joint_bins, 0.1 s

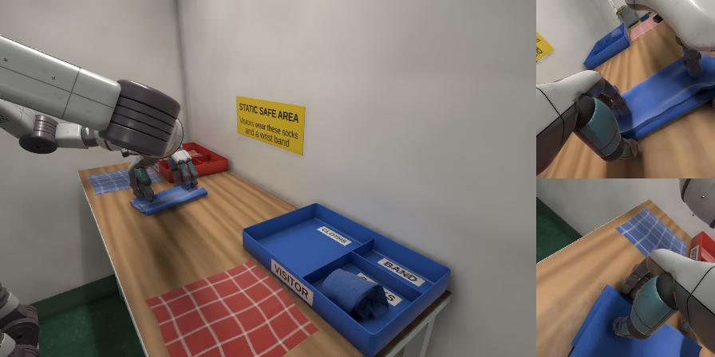R joints 71 24 -97 97 79 -50 -30, 491 119 30, 2 -13 -99, -20 97 -13, 50, tips 21 23 153, 30 93 155, 6 93 155. L joints 35 32 -32 83 81 -69 -62, 651 147 30, 3 -16 -99, -20 97 -17, 51, tips 21 -22 153, 30 -94 155, 6 -93 155. Torso joints 570. Base. Camera 282 -935 477, 55 75 -36, 81 -59 1

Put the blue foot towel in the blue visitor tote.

128 128 128 127 128 128 127 108 128 128 128 128 128 128 128 128 128 128 127 128 127 128 128 127 108 128 128 128 128 128 128 128 128 128 128 128 128 128
